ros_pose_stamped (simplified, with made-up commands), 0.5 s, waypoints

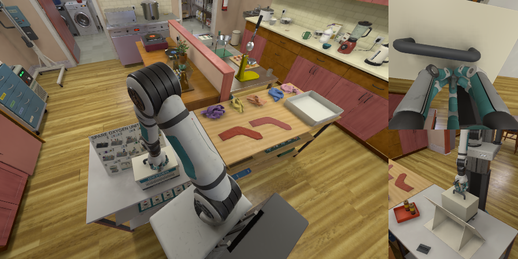R 443 58 194, 0 0 -100, -87 -49 0, 19, tips 0 -16 146, 16 -5 146, 10 15 145, -12 15 146, -17 -6 146. Base. Camera 2 141 1018, 50 -40 -77, -62 -79 0
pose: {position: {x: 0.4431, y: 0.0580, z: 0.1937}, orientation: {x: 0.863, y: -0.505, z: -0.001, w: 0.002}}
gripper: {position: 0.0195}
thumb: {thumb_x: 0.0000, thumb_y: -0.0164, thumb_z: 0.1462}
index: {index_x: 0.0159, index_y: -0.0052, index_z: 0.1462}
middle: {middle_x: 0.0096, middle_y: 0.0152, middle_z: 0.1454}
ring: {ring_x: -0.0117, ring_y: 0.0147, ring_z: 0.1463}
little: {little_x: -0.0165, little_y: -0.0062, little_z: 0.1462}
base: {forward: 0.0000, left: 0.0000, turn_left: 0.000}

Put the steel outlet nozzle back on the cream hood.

pose: {position: {x: 0.4429, y: 0.0574, z: 0.1983}, orientation: {x: 0.822, y: -0.569, z: -0.001, w: 0.002}}
gripper: {position: 0.0051}
thumb: {thumb_x: 0.0000, thumb_y: -0.0053, thumb_z: 0.1402}
index: {index_x: 0.0010, index_y: 0.0008, index_z: 0.1373}
middle: {middle_x: 0.0018, middle_y: 0.0023, middle_z: 0.1367}
ring: {ring_x: -0.0026, ring_y: 0.0010, ring_z: 0.1376}
little: {little_x: -0.0016, little_y: 0.0012, little_z: 0.1362}
base: {forward: -0.0006, left: 0.0007, turn_left: 0.000}
